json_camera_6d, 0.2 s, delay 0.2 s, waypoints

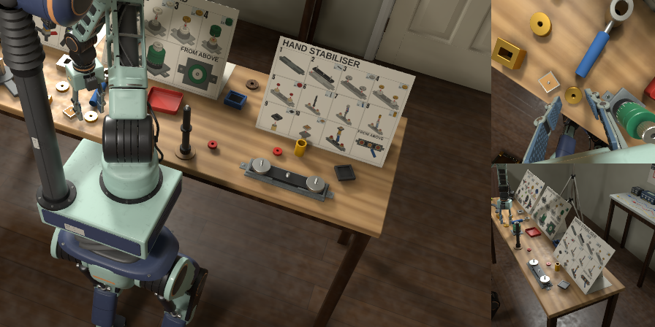R -480 -166 1856, -11 63 77, 83 -37 42, 57. Base. Camera 1425, 11 -62 -77
{"arm": {"position": [-0.480, -0.166, 1.856], "rotation": [-0.551, -0.685, 0.477, 0.827, -0.372, 0.421], "gripper": 0.057}, "base": [0.000, 0.000, 0.000]}

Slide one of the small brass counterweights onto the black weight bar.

{"arm": {"position": [-0.482, -0.156, 1.869], "rotation": [-0.547, -0.687, 0.478, 0.830, -0.372, 0.416], "gripper": 0.053}, "base": [0.000, 0.000, 0.001]}
